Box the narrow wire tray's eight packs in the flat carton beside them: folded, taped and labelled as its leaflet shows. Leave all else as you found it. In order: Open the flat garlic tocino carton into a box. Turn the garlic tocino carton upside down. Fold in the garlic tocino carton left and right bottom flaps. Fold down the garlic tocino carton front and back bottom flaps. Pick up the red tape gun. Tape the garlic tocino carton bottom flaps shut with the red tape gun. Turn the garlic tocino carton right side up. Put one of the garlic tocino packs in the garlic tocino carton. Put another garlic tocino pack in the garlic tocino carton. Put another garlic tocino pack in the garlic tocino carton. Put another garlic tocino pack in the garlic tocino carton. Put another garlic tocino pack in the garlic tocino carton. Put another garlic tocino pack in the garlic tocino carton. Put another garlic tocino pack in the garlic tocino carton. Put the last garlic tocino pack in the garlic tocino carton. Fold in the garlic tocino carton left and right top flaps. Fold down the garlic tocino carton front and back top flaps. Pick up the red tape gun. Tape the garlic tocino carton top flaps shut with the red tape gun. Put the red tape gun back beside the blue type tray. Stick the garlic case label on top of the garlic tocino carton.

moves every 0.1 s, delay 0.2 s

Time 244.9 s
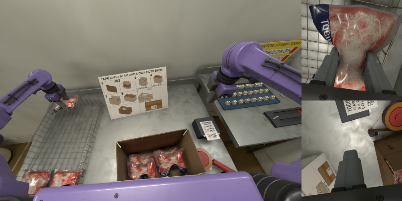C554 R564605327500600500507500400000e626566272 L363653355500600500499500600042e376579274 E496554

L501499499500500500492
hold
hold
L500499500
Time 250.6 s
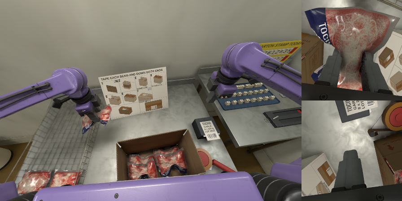C554 R564605327500600500507500400000e626566272 L439619313504600494481507598035e371565264 E496554

L571480450500499502500
L570484449501500502500
L569486447502501503500e561460543
L569489445502501503500e572462540
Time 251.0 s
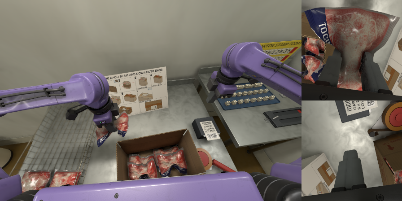C554 R564605327500600500507500400000e626566272 L463611298503600494478506597035e381556277 E496554

L566495445503502503500
L554517453502502503500
L538541464501502505500e569496527
L518564478500501506500e554518527
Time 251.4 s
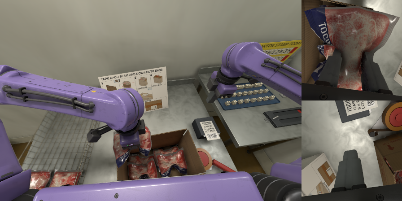C554 R564605327500600500507500400000e626566272 L485607281498600497479502598034e403542291 E496554

L502577488499500506500e542532525
L492584494499500506500e533540522
L488587496498500507500e529546520
L488587496498500507500e528550517
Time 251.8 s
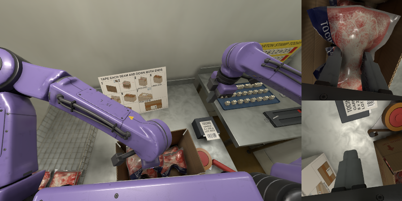C554 R564605327500600500507500400000e625566273 L494624272491600498481500598034e423544300 E496554

L488583496499500507500e527551513
L490565497499500506500
L493544498
L496522499500500502500
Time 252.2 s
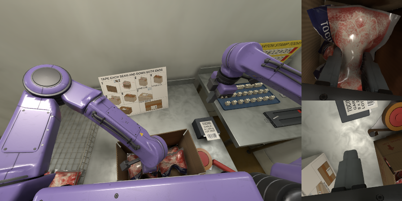C554 R564605327500600500507500400000e626566272 L490653271483598496481501598034e433560305 E496554

hold
L499503500500500500492
hold
hold
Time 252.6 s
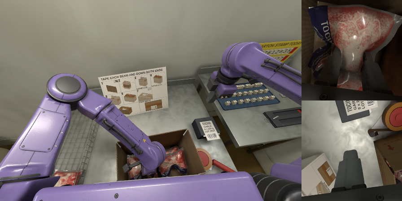C554 R564605327500600500507500400000e626566272 L488664270479598496481500598035e437566306 E496554

hold
hold
hold
hold
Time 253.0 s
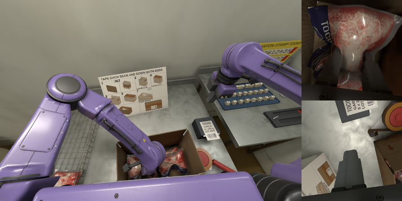C554 R564605327500600500507500400000e626566272 L488664270479598496481500598035e437566307 E496554

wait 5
L500501500500500500492
hold
hold
L500502500500500500540
L500502500500500500540
L500501500500500500540
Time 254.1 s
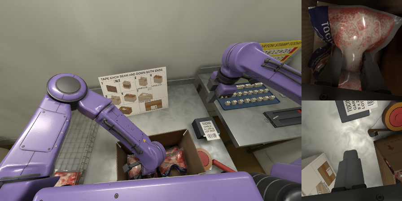C554 R564605327500600500507500400000e626566272 L488664270479598496481500598032e437566307 E496554

L500500499500500500522
hold
hold
L500498500
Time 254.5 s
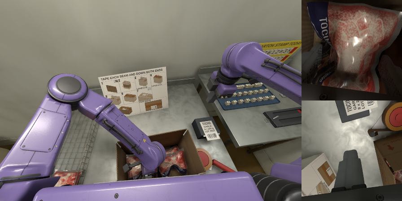C554 R564605327500600500507500400000e626566272 L488664270479598496481500598094e437567306 E496554

L503478501500500498500e490487499
L507451502501500495500e483470495
L511428503501500493500e475455491
L512417502502500492500e473450486
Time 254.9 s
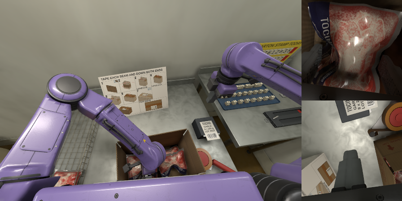C554 R564605327500600500507500400000e626566272 L489663270480598496481500598094e437566306 E496554

L512414501501500493500e471451483
L510414502501500493500e471454479
L503418505500501494500e464463478
L493424509498502494500e456473476
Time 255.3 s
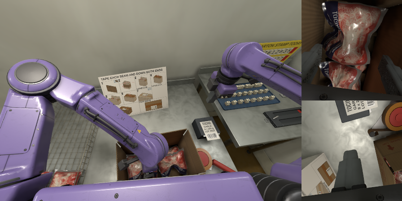C554 R564605327500600500507500400000e626566272 L492638271488599498481500598094e428551303 E496554

L471448517493504498500e442495479
L448476526489505501500e430515478
L430502531486507504500e424531475
L422514534486507504500e426537468
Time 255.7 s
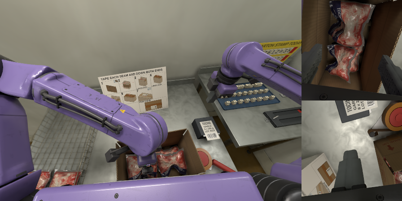C554 R564605327500600500507500400000e625566273 L491613274495600496482503598094e414541295 E496554

L421521533489506503500e432539461
L422525532492505502500e439537455
L424531530497504501500e445539450
L425535530501503499500
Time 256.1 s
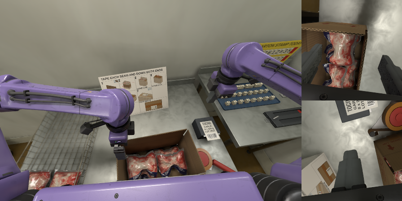C554 R564605327500600500507500400000e626566272 L468615284492598482489517598094e390552285 E496554

L426539529505501498500
L426542528507500498500
L426543526508500498500
L426544524509500498500
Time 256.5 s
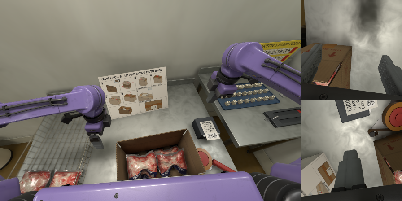C554 R564605327500600500507500400000e626566272 L444625294493598481493518598094e373565268 E496554

L426544523509499498500
L426544522508499498500
L425543521508499498500
L425541520508499497500
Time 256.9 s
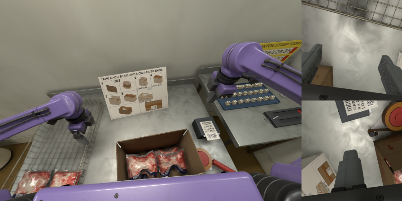C554 R564605327500600500507500400000e626566272 L420639303496599490493510599094e365573248 E496554

L442531514507499498500
L465518508
hold
hold
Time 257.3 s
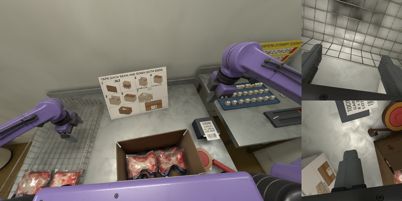C554 R564605327500600500507500400000e626566272 L397652309500600498492502600094e364575236 E496554

hold
hold
L499501499 B498500498
B491500490
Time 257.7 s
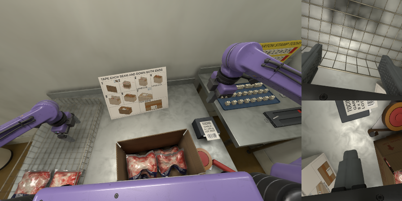C554 R564605327500600500507500400000e625566272 L394654310500600500492500600094e364576235 E496554

B478500477
R502499497 L502499498 B465501462
B453502448
L503497497 B443503438
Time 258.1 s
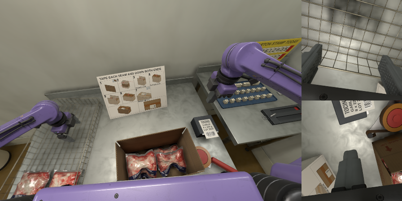C554 R564605326500600499507499400000e626566271 L394655309500600500492500600094e365575233 E496554

R501499496 B436504432
R500499498 B432504429
B432505428
B433504430
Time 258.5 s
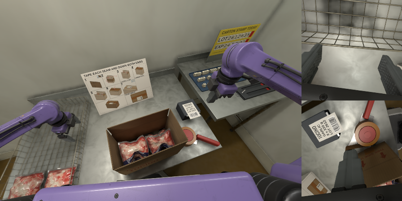C554 R564605327500600500507500400000e625566272 L394654310500600500491500600094e363575235 E496554

B438504435
B445503444
B456502453
B467502466
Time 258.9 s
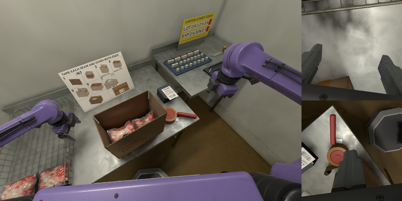C554 R564605327500600500507500400000e627566267 L394654310500600500491500600094e364576236 E496554

R497501504 L498502502 B481501479
B493501495
L498501501 B500501513
R498501504 B501501529
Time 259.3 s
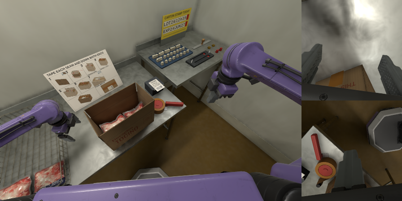C554 R564605327500600500507500400000e626566273 L394654311500600500491500600094e364576237 E496554

B500501545
R498499498 L498500497 B500501559
R498499498 B500501569
B500501574
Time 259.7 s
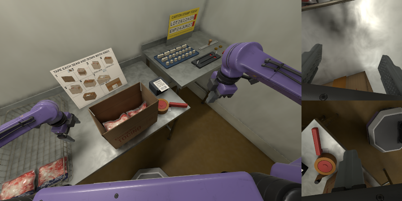C554 R564605326500600500507500400000e625566271 L394654309500600500491500600094e364575234 E496554

B499501573
L500500500 B500501569
B500501561
L500499499 B500501548
